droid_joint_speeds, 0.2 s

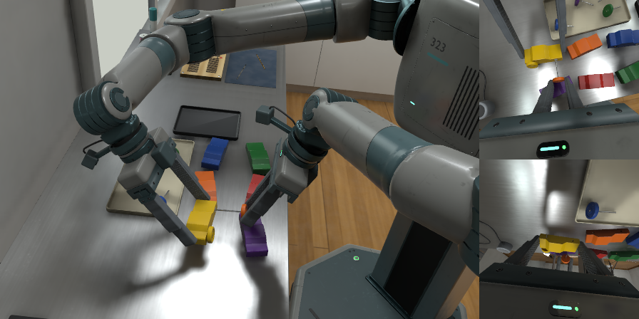R joints 77 30 -77 76 114 -95 89, 601 -113 869, -45 39 -80, -66 -75 0, 99. L joints 99 15 -105 123 -113 66 -107, 506 -72 874, 29 -27 -92, -66 -75 1, 28. Torso joints 630. Camera 893 416 1491, -46 -64 -62, -85 53 8

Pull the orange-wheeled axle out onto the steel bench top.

[0.00, 0.00, 0.00, 0.00, 0.00, 0.00, 0.00, 0.32, 0.00, 0.01, 0.00, 0.03, -0.01, 0.01, 0.02, 0.86, 0.000]
